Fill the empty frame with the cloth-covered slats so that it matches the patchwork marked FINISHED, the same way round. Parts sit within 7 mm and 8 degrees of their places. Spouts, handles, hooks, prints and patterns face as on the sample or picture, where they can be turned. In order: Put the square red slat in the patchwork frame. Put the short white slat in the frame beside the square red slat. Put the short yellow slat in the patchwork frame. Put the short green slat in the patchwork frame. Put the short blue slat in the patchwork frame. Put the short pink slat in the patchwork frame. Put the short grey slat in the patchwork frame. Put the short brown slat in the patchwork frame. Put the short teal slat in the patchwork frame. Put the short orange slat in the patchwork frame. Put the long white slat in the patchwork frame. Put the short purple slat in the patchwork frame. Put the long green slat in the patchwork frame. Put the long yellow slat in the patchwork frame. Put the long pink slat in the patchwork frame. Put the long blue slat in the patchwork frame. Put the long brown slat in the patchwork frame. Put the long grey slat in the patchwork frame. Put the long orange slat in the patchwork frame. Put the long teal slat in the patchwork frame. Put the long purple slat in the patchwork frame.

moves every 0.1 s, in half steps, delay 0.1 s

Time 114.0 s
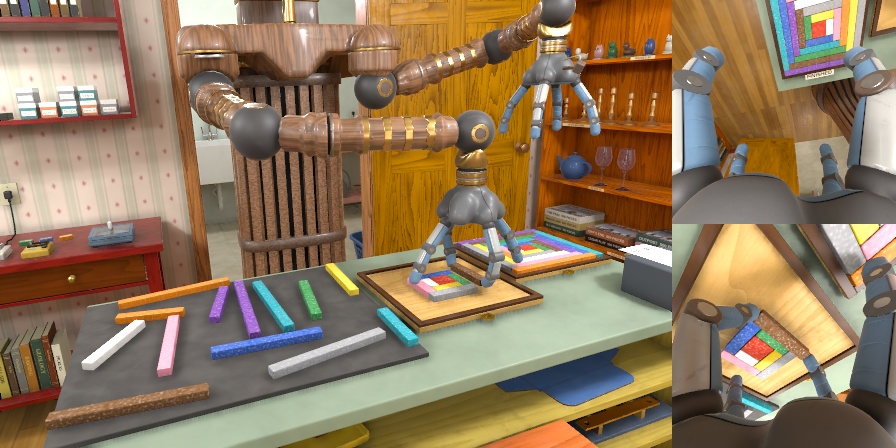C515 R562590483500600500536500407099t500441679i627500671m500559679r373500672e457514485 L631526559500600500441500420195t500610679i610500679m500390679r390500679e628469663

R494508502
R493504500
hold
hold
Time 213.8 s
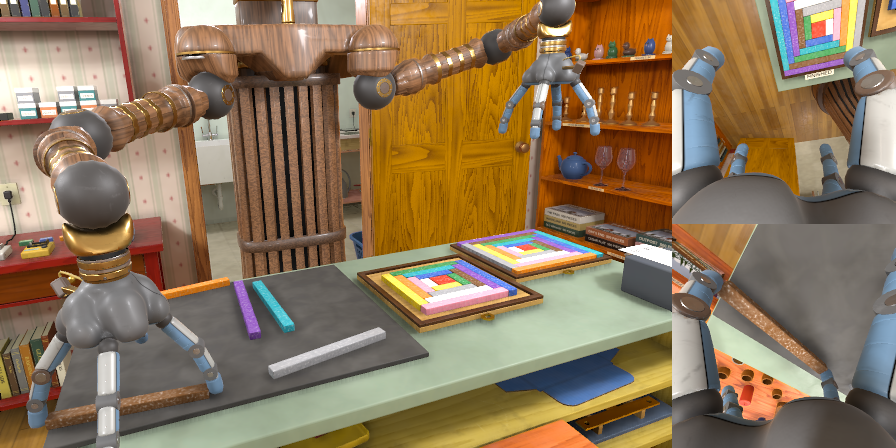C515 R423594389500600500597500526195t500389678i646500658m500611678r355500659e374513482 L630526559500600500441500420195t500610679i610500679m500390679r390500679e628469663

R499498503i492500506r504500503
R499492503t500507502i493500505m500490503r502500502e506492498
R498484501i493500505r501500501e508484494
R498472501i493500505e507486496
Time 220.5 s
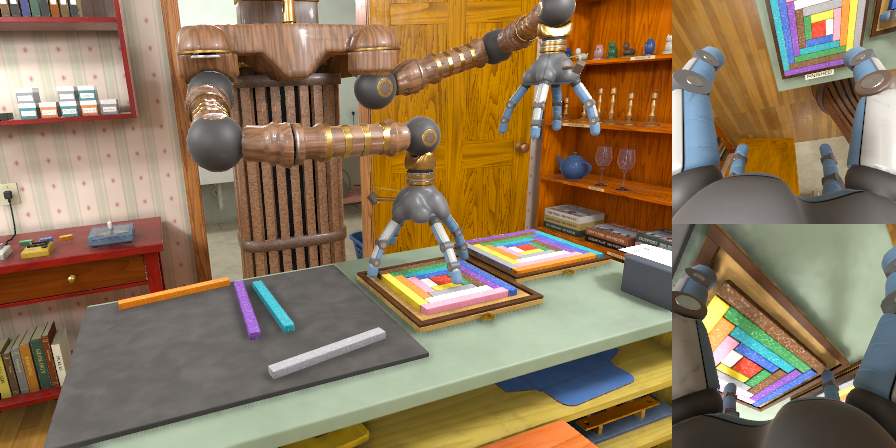C515 R541592502500600500593500536195t500380674i640500661m500616676r360500661e438518479 L631526559500600500441500420195t500610679i610500679m500390679r390500679e628469663

Rt500506503m500497501
Rt500508504m500495502
hold
Rt500502501
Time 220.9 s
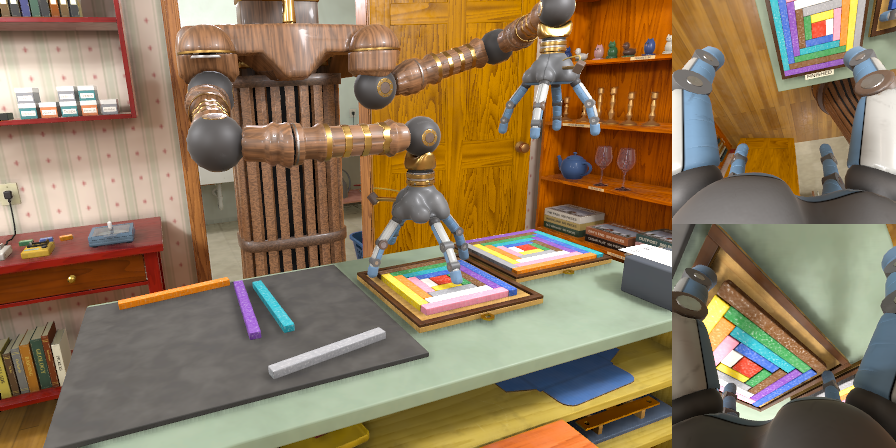C515 R541592502500600500593500536195t500384676i640500661m500616676r360500661e438518479 L631526559500600500441500420195t500610679i610500679m500390679r390500679e628469663

Rm500499501
hold
Rt500501500
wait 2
R498490501
R498482501
R497472502
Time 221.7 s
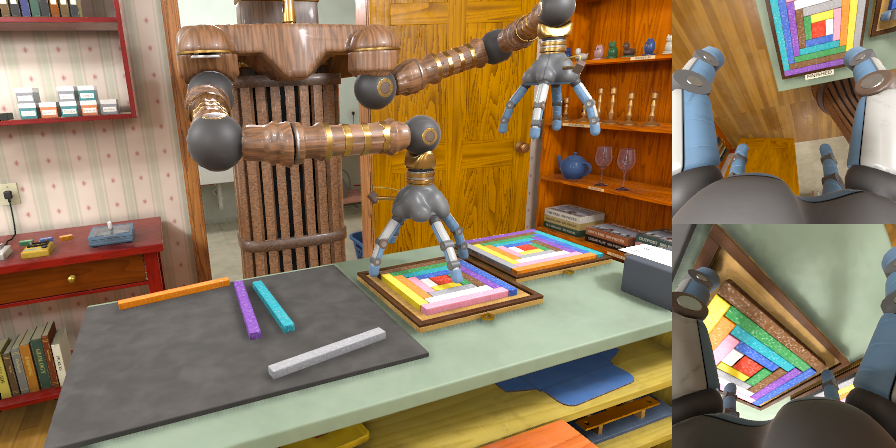C515 R541591502500600500593500536195t500386676i640500661m500614677r360500661e439518479 L631526559500600500441500420195t500610679i610500679m500390679r390500679e628469663

R494466499e505474497
R491464490e499474496
R484468477
R474476462500498500500
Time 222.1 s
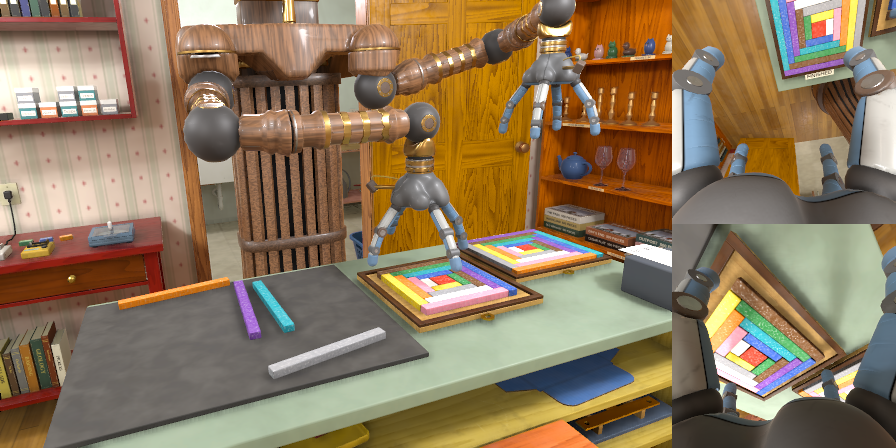C515 R540585501500600500593500536195t500386676i640500661m500614677r360500661e438513478 L631526559500600500441500420195t500610679i610500679m500390679r390500679e628469663

R464484447500496500500
R456490431500496500500
R448494419500496500500e448494491
R444496413500496500500e447492492
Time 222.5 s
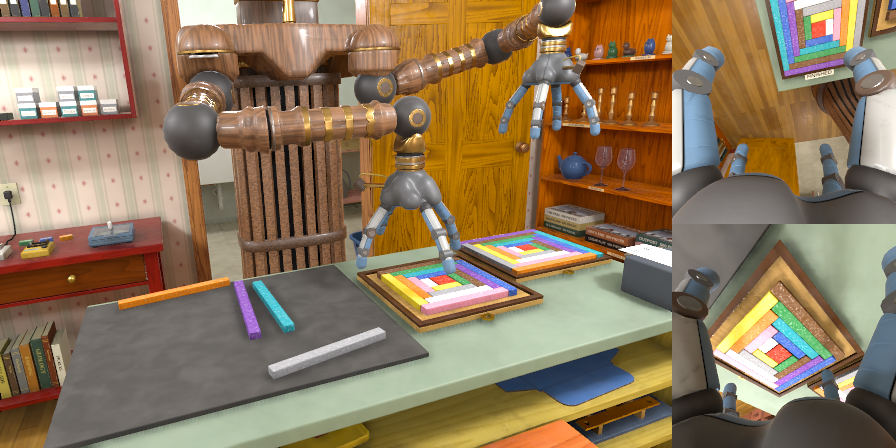C515 R532582487500600500592500538195t500386676i640500661m500614677r360500661e429512476 L631526559500600500441500420195t500610679i610500679m500390679r390500679e628469663

R444498413500496500500e448492494
R444498413498494501500e456492496
R442498411498494501500e457494497
R443498408500496500500e458496499
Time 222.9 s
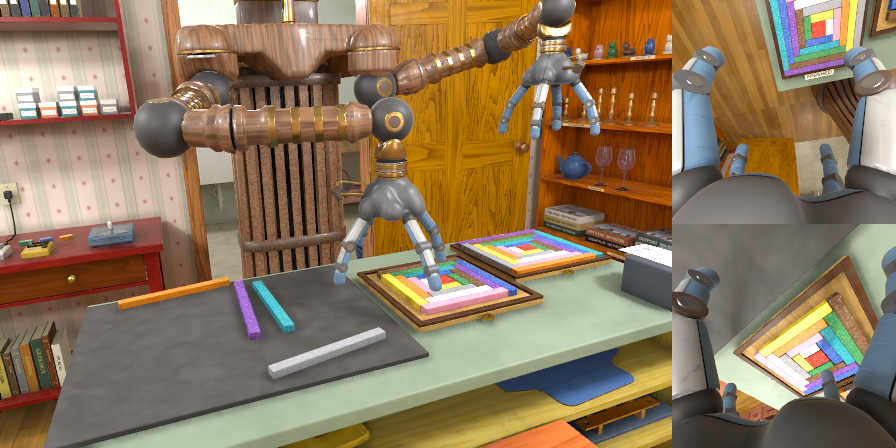C515 R520581468500600500591500542195t500386676i640500661m500614677r360500661e417510475 L631526559500600500441500420195t500610679i610500679m500390679r390500679e628469663

R444498410500496500500e464496500
R442500411497496499500e473494499
R442502411497496499500
R445504414498496501500
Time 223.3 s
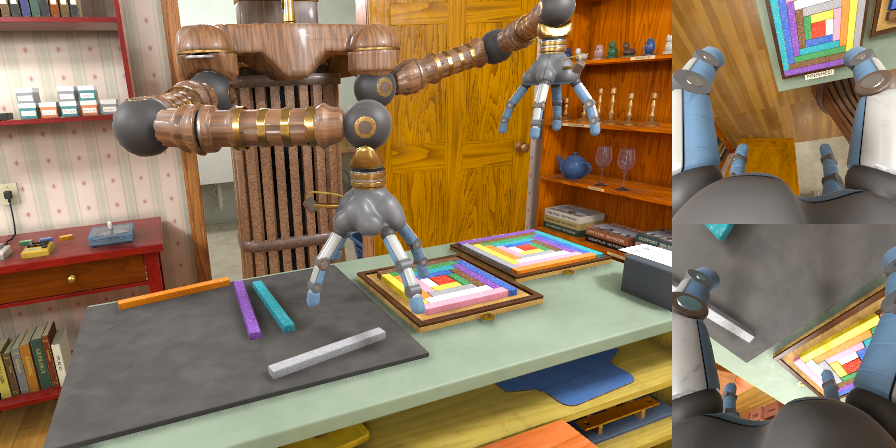C515 R508582447500600501589500546195t500386676i640500661m500614677r360500661e408509475 L631526559500600500441500420195t500610679i610500679m500390679r390500679e628469663

R448506419498496501500
R453510426497496499500
R456512435497496499500e497502499
R463512445498496501500e498496501
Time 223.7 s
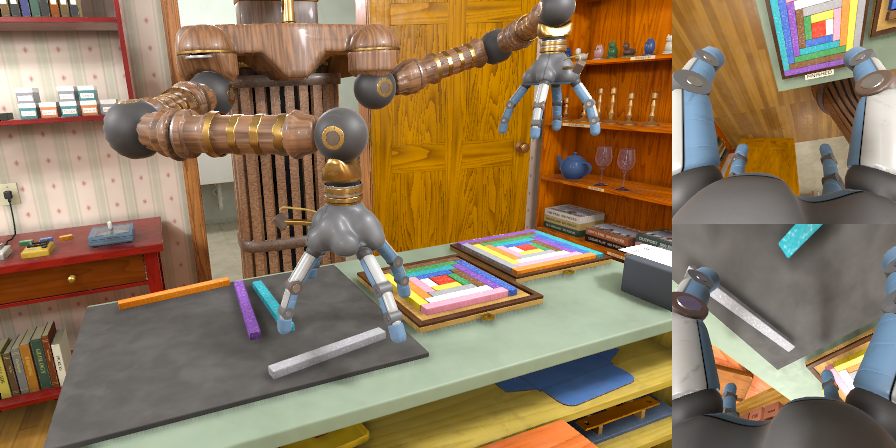C515 R497584430500600501587500549195t500386676i640500661m500614677r360500661e403510475 L631526559500600500441500420195t500610679i610500679m500390679r390500679e628469663

R470512455498496501500
R478512467
R484508477499498498500
R488504486
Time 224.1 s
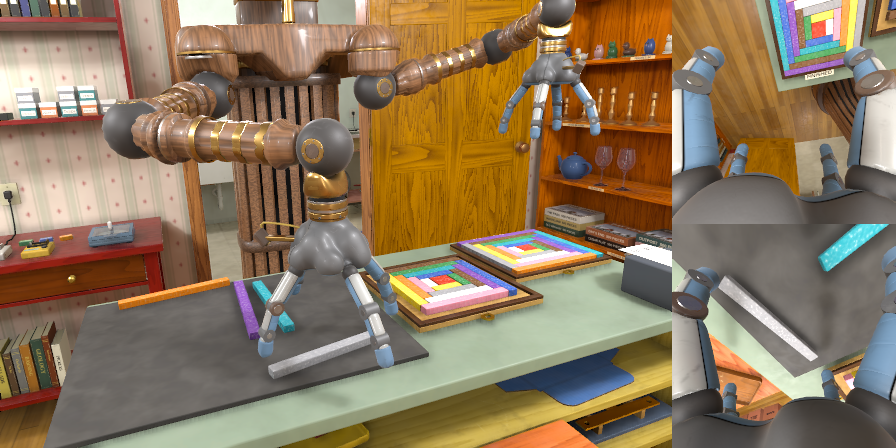C515 R492587420500600501586500551195t500386676i640500661m500614677r360500661e403510475 L631526559500600500441500420195t500610679i610500679m500390679r390500679e628469663

R491502494
R494500499498500501500
R497500499
hold
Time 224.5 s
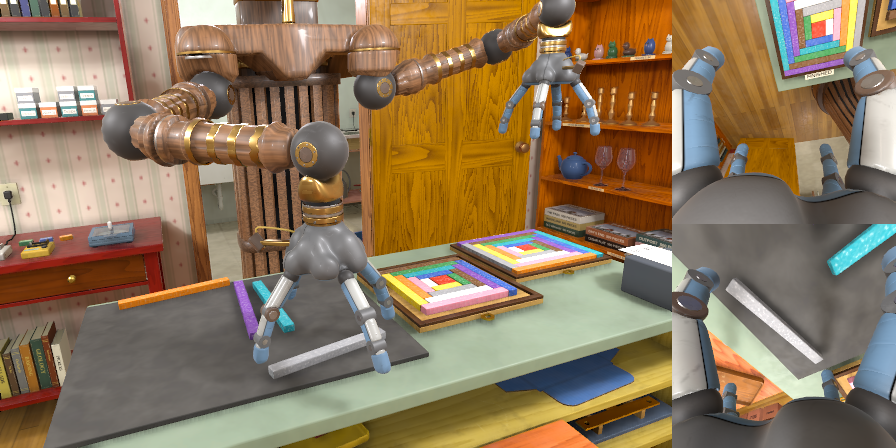C515 R491587419500600500586500552195t500386676i640500661m500614677r360500661e402510475 L631526559500600500441500420195t500610679i610500679m500390679r390500679e628469663

hold
Rt500497499m500503499
R497498502
Rm500503499
Rm500501499
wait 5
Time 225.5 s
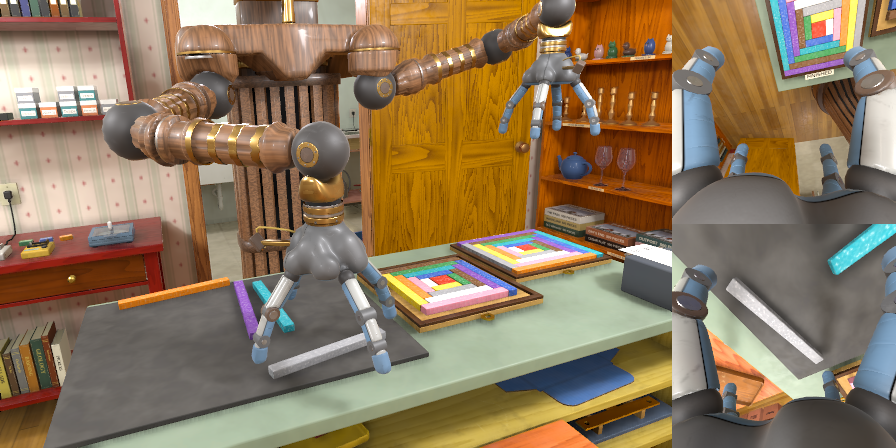C515 R491587419500600500586500552195t500383675i640500661m500617675r360500661e403510475 L631526559500600500441500420195t500610679i610500679m500390679r390500679e628469663

R497506502
R497514502
R498520501
R498520501
R498518501
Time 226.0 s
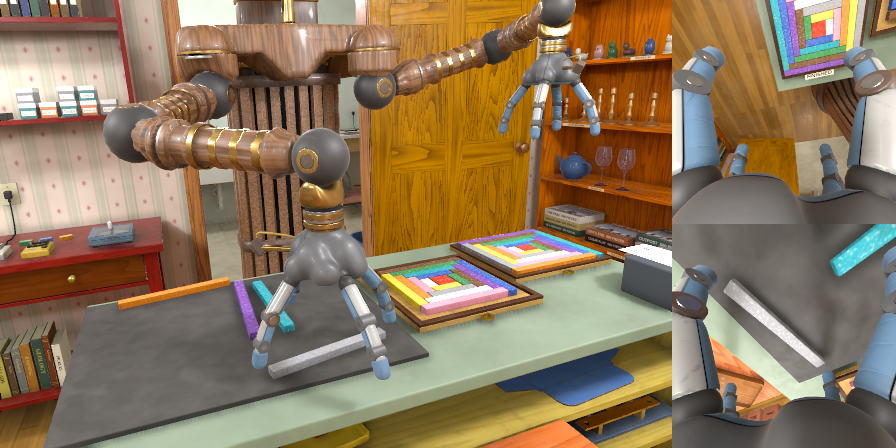C515 R491590419500600500586500552195t500383675i640500661m500617675r360500661e403512475 L631526559500600500441500420195t500610679i610500679m500390679r390500679e628469663

R497512502
R497506502
R497502502
R498500501
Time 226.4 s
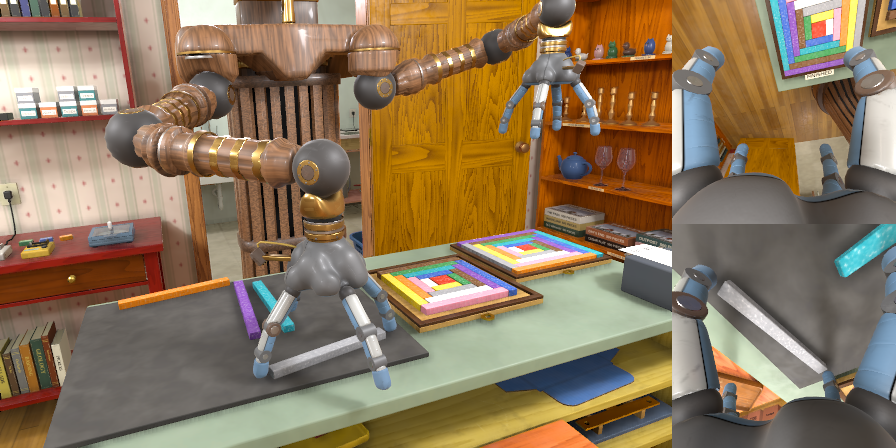C515 R491594419500600500586500552195t500383675i640500661m500617675r360500661e403514476 L631526559500600500441500420195t500610679i610500679m500390679r390500679e628469663

hold
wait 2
Rt500509504i506500497m500489505r494500497
R497500502t500513505i504500499m500484506r496500499
Rt500507503i503500498m500492503r496500498
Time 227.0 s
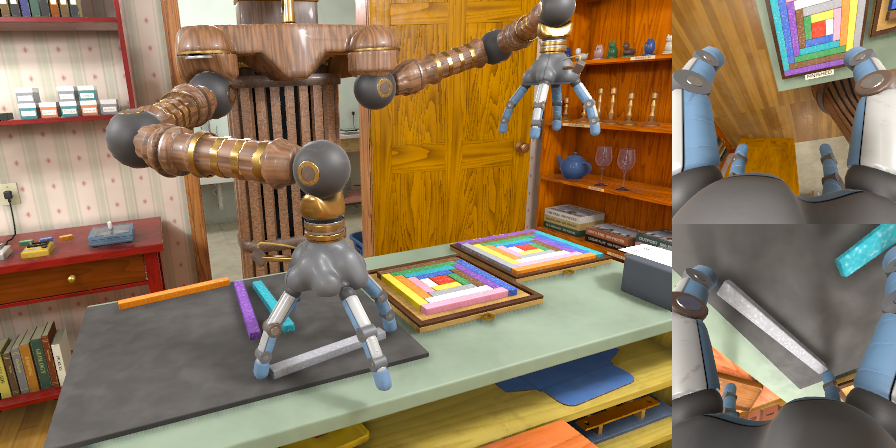C515 R491594419500600500586500552195t500385676i642500660m500615676r358500659e403514476 L631526559500600500441500420195t500610679i610500679m500390679r390500679e628469663

Rt500507502i496500503m500491503r504500504
Ri494500505m500490503r507500506
R498498501i492500506r508500507
R498492501i492500506r507500505
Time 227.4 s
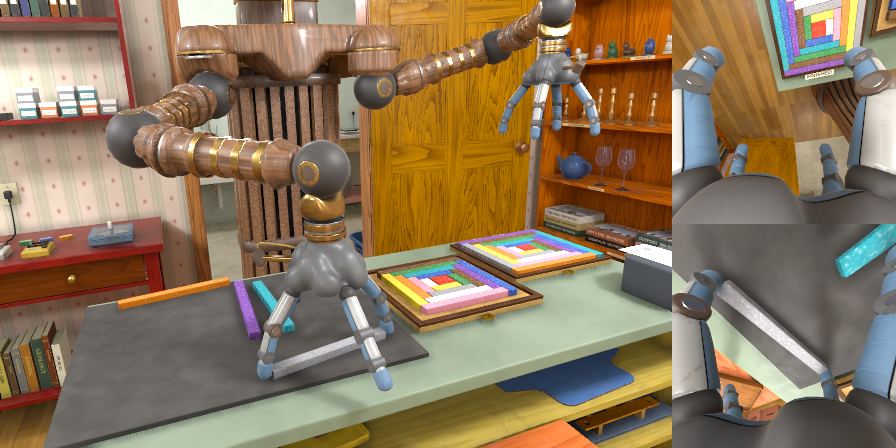C515 R491594419500600500586500552195t500390678i642500661m500611678r358500661e403514476 L631526559500600500441500420195t500610679i610500679m500390679r390500679e628469663

R497482502i492500506r505500504
R497472502i492500505r504500503e503482498
R499464503i492500505r505500503
R502460506499496498500i493500504r502500501
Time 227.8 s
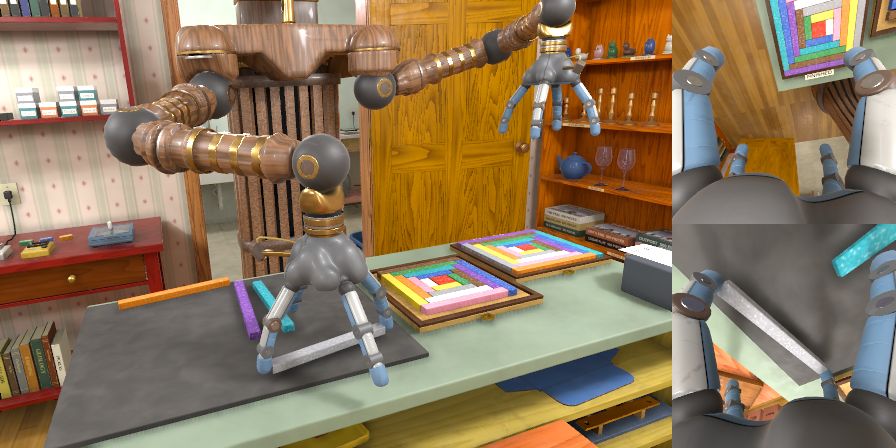C515 R491591419500600500586500552195t500389678i632500668m500611678r365500667e403512475 L631526559500600500441500420195t500610679i610500679m500390679r390500679e628469663

R505462514500490500500i495500503r503500502
R510470522500484500500r505500503
R517480532502478499500
R521488542502472499500
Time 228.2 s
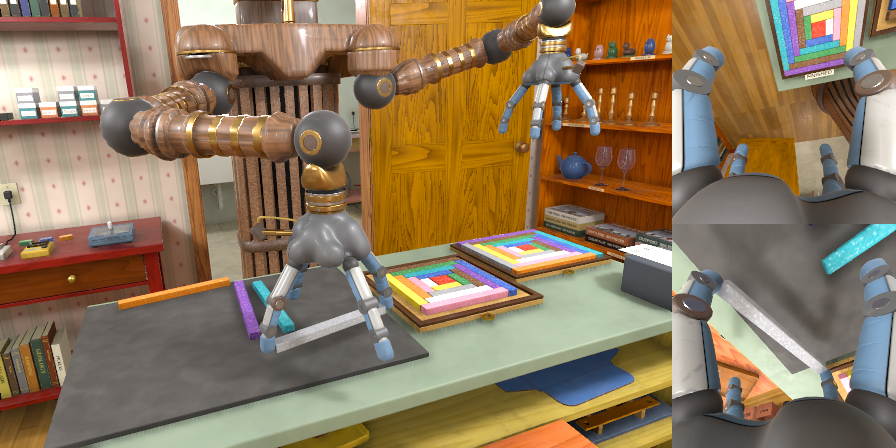C515 R492583421500600499582500557195t500389678i625500672m500610678r370500670e402508475 L631526559500600500441500420195t500610679i610500679m500390679r390500679e628469663

R524492546500466500500t500507503r503500501e509492499
R528494549500464500500
R529496550500464500500r503500501
R529500553500466500500
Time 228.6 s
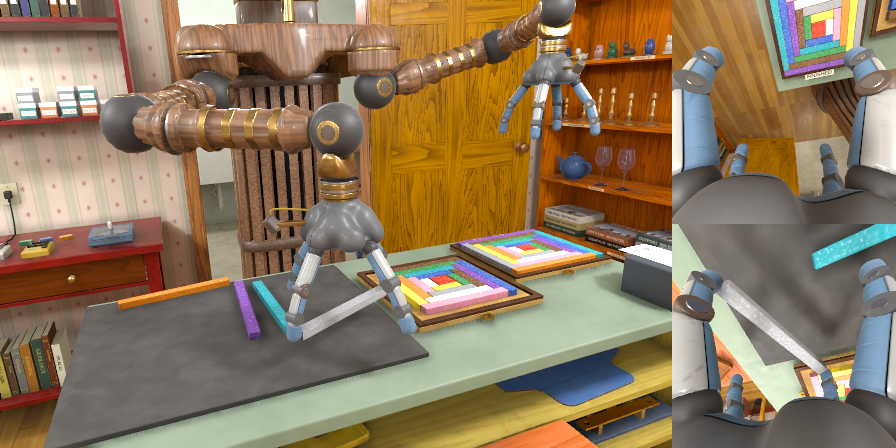C515 R498581431500600500566500576195t500389678i624500673m500610678r375500672e403507475 L631526559500600500441500420195t500610679i610500679m500390679r390500679e628469663

R527500551502466499500
R527498551502464499500
R527498551500464500500e521496498
R527498551500466500500e525494498
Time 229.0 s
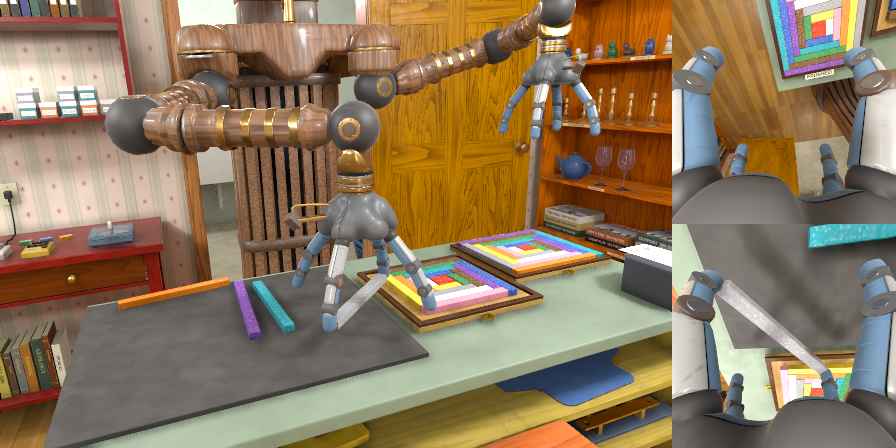C515 R505581442500600500543500590195t500389679i624500673m500610678r377500673e405508475 L631526559500600500441500420195t500610679i610500679m500390679r390500679e628469663

R527498551502466499500e523500499
R527500551502466499500e528500498
R527502551500466500500e526502499
R526502550500464500500
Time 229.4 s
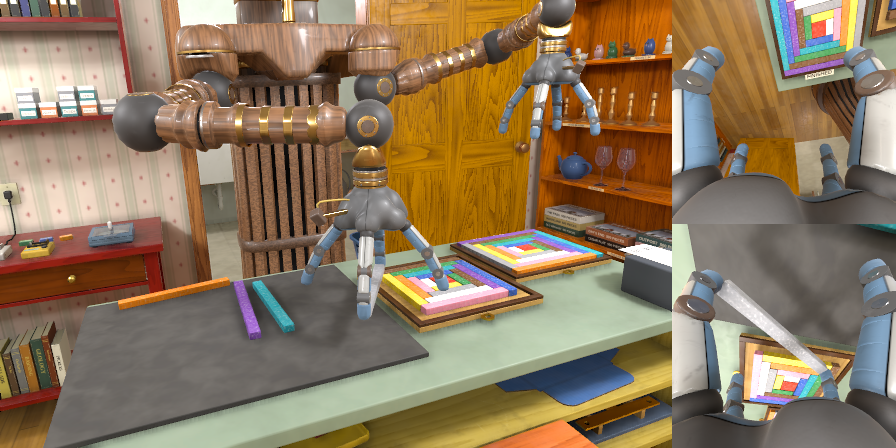C515 R511582453500600500517500598195t500389679i624500673m500610678r377500673e409506474 L631526559500600500441500420195t500610679i610500679m500390679r390500679e628469663

R525504548502464499500
R522508543502466499500
R520510537500466500500
R517512532500468500500
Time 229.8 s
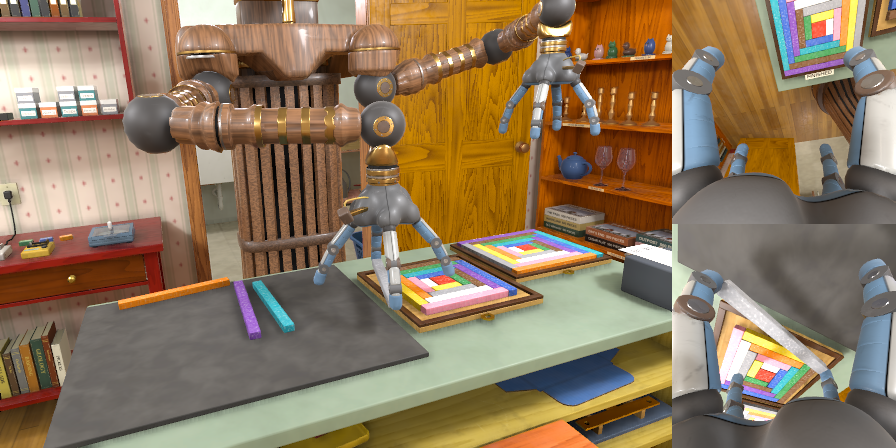C515 R517583463500600500490500600195t500389679i624500673m500610678r377500673e413508474 L631526559500600500441500420195t500610679i610500679m500390679r390500679e628469663

R512510525500472500500e520502501
R509508520500478500500e517498500
R506506516500486500500
R502506511502492499500
